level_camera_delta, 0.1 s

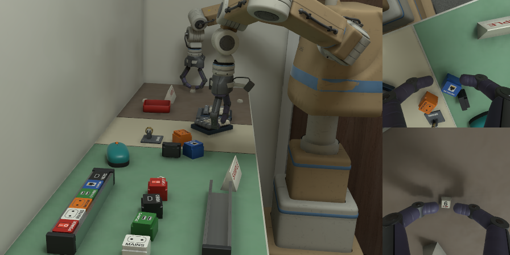R 26 488 1978, 0 100 0, 85 0 -53, 21, tips 0 -19 130, 0 18 131. L 94 407 1229, 0 100 0, -35 0 -94, 39, tips 0 29 130, 0 -27 131. Base. Camera 1355, 1 32 95, 100 -4 0

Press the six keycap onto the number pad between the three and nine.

R499508499500505500498t500504500i500498500 L500500500500500500499t500500500i500500500 B500500500
